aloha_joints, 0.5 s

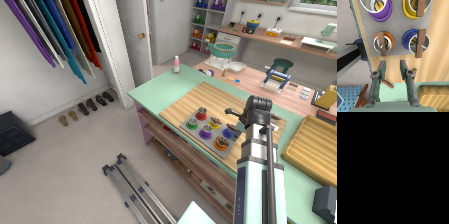R joints -25 104 42 42 0 -104 117, 529 224 129, 0 0 -100, 100 -4 0, 36. Torso joints 690. Base. Camera 13 225 724, 49 47 -74, 69 -73 0
[-0.436, 1.814, 0.042, 0.042, 0.003, -1.813, 2.044, 0.37, 0.690, 0.000, 0.000, 0.000]

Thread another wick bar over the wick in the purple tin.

[-0.211, 1.726, 0.056, 0.056, 0.001, -1.723, 1.857, 0.37, 0.690, 0.000, 0.000, 0.000]
